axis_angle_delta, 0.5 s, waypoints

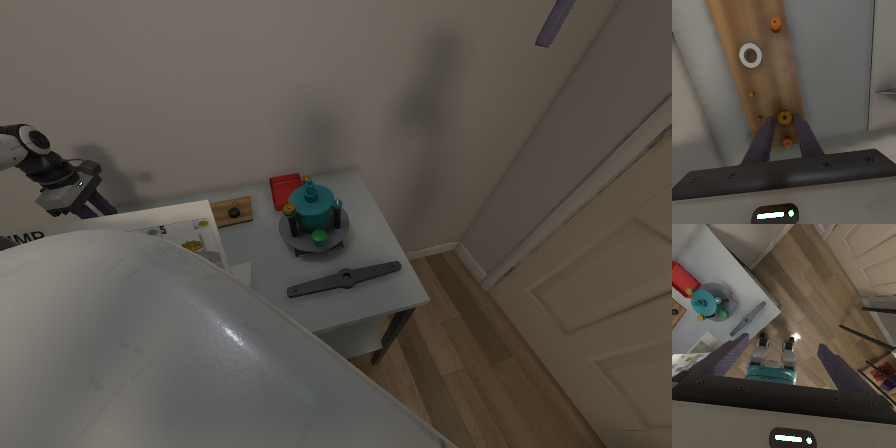R 439 -31 1335, 0 0 -100, 0 -100 0, 128. L 119 787 887, 1 0 -100, -66 -75 0, 37. Base. Head 35 48. Camera 135 45 1364, 55 38 -74, 57 -82 0

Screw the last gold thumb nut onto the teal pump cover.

left position: -0.1 -0.1 -2.5; rotation: 0.72 0.69 0.06 0.2
base: 0.0 0.0 0.0
head: -0.1 0.0
